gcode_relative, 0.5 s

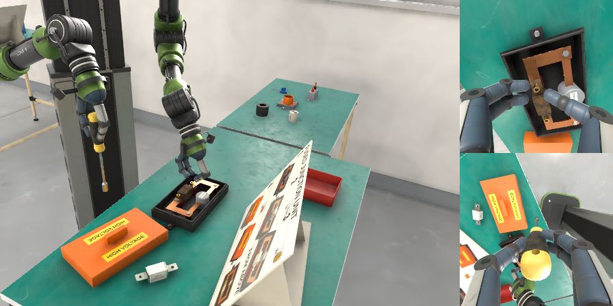R 295 -65 267, 0 0 -100, -96 -27 0, 22, tips 0 -21 145, 12 16 146, -12 19 145. L 296 197 59, -1 0 -100, 97 25 0, 20, tips 0 19 129, 12 -18 131, -12 -18 131. Base. Camera 1154 -188 685, -75 44 -49, 48 87 6

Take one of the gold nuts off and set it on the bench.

T1 G91 G1 X1.4 Y0.5 Z-0.6 A0.0 B0.0 C0.0 S7.2
T2 G91 G1 X-0.4 Y1.5 Z-2.3 A0.0 B0.0 C0.0 S20.0
